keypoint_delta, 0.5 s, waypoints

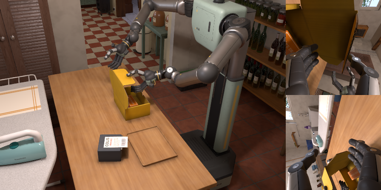R -211 767 1568, -64 50 -59, 27 86 43, 80, tips 0 -49 145, 23 48 147, 0 48 147, -23 48 147. L -65 800 1377, -97 25 -3, -25 -97 -1, 77, tips 0 47 144, 23 -47 147, 0 -48 147, -23 -48 147. Base. Camera 998, 0 54 84, 100 0 0

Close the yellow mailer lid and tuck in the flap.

R501500499498496498501503502t500500500i500500500m500500500r500500500 L546452420498510504511515498t500503500i500499500m500500500r500500500 B500500500
